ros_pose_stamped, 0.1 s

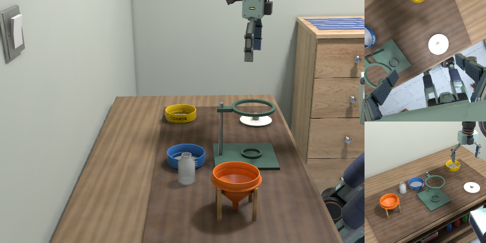R 429 56 261, 0 0 -100, 0 -100 0, 138. Base. Camera 190 1499 637, 29 -88 -38, -95 -31 -2
pose: {position: {x: 0.4288, y: 0.0562, z: 0.2612}, orientation: {x: 1.000, y: 0.000, z: 0.000, w: 0.000}}
gripper: {position: 0.1380}
base: {forward: 0.0000, left: 0.0000, turn_left: 0.000}

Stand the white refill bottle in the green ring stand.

pose: {position: {x: 0.4321, y: 0.0682, z: 0.2612}, orientation: {x: 1.000, y: 0.000, z: 0.000, w: 0.000}}
base: {forward: 0.0002, left: 0.0002, turn_left: 0.000}
